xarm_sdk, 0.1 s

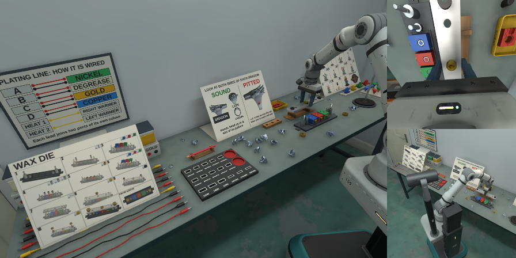R 70 -599 89, 0 0 -100, 44 -90 0, 48. Base. Camera 723 513 670, 1 -85 -53, -100 4 -9
arm.set_servo_cartesian([70.1, -598.5, 88.9, 179.8, 0.1, 26.0])
arm.set_gripper_position(369)
base.move(0.0, 0.0, 0.0)

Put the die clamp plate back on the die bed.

arm.set_servo_cartesian([56.7, -567.8, 107.7, 179.9, 0.1, 26.1])
arm.set_gripper_position(234)
base.move(0.2, 0.0, 0.0)
